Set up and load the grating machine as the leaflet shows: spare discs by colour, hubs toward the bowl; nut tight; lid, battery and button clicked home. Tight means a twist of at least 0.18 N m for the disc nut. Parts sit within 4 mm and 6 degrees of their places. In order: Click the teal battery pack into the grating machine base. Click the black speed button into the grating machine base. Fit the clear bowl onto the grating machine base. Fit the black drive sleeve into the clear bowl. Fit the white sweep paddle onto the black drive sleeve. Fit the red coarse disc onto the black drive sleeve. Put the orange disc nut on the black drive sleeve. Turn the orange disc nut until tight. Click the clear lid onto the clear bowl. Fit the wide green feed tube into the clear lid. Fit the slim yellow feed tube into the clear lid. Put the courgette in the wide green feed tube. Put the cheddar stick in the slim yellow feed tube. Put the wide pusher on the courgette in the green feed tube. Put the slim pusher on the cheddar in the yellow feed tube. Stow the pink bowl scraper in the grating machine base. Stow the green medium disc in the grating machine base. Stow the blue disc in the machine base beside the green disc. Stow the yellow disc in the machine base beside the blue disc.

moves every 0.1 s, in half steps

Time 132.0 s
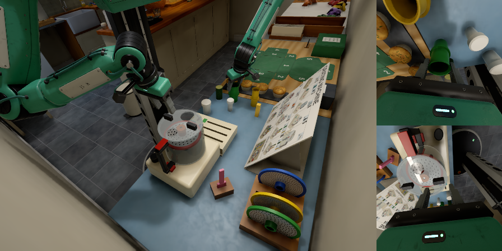C544 R467589365514597520418500557050e370558354 L541636457485595527411500454051e594514483

R497498498500502500500 L497494501500500500490
R497498486500508500500 L497476498500500500490
R496500472496516502500 L494452494
R497502456495526504500 L484428483500498500500
R498502447494532506500 L477414472
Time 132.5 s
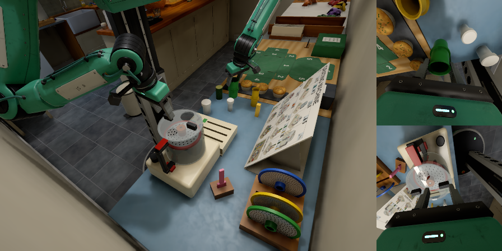C544 R467589358514598516427499568050e369558354 L539625455485595526412499453051e596509486

R497504440494534506500 L470410461500496500500
R497506440493536507500e509506501 L463416449
R497506440493536507500e512506503 L456430438500496500500e509494451
R497506440493536507500e514506499 L448442428500494500500
R497506440494534506500 L445450421500494500500
